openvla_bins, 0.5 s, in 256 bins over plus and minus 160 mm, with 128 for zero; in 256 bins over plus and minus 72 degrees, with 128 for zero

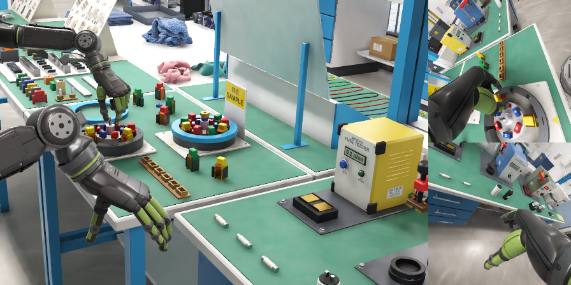R -141 154 1038, -3 92 38, 100 1 4, 96, tips 15 -12 123, 21 106 124, 4 106 125, -13 107 122, -28 104 102. L -288 -67 1786, -4 93 37, -78 -26 57, 15, tips 15 -26 125, 15 -68 125, 7 -44 70, -10 -40 63, -22 -39 56. Base. Camera 733, 3 -92 -38

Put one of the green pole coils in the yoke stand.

128 128 128 128 128 128 255 128 128 128 128 128 128 128 128 128 128 128 128 128 128 128 213 146 100 130 73 106 38 128 128 128 128 128 128 128 129 129 128 128 130 128 128 130 128 128 128
